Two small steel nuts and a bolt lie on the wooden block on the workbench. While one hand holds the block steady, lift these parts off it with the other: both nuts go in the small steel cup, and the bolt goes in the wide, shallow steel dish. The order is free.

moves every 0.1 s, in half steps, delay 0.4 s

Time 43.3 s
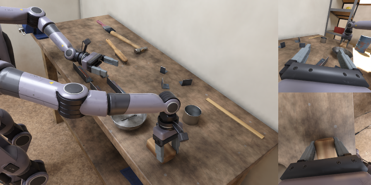C539 R544673380515597482419502441062e465613376 L486648475591501458458500409090e383623540

hold
R498504501500500500525
hold
hold
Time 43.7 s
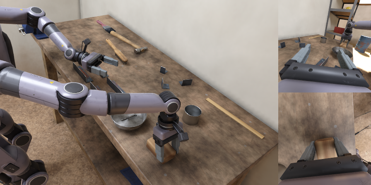C539 R544673380515597481419501441061e465613377 L485648476591501458458500409090e383623540

hold
R500500500
hold
R501492502
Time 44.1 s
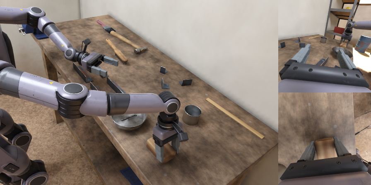C539 R544673380515597482419502441061e465613376 L486648475591501458458500409090e383623540

R499482504
R494460506
R488436508499500496500e491466465
R483422505498500488500e478458444
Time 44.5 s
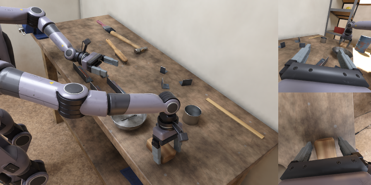C539 R544673380515597481419501441086e465613377 L486648475591501458458500409090e383623540

R477422499498500480500e467470424
R477438495497502478500
R484456495498502482500
R491476499499500490500
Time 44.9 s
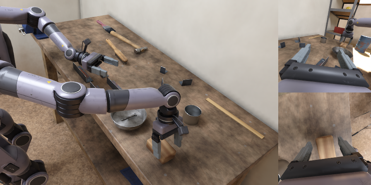C539 R543665381516597481419502441086e464609373 L486648475591501458458500409090e383623540

hold
hold
hold
hold
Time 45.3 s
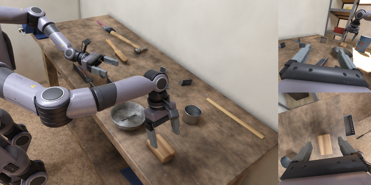C539 R538652381530593479420513442086e458605360 L486647475591500458458500409090e383623540

hold
hold
hold
hold
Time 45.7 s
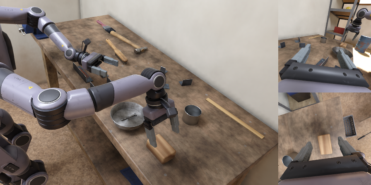C539 R538650381531593479420514441086e457605358 L486648475591501458458500409090e383623540

hold
hold
hold
hold
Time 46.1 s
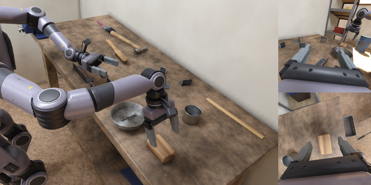C539 R538650381531593479420513441086e457605359 L486648475591501458458500409090e383623540

hold
hold
hold
hold
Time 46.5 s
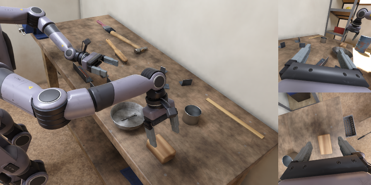C539 R538650381531593479420513441086e457605359 L486648475591501458458500409090e383623540

done
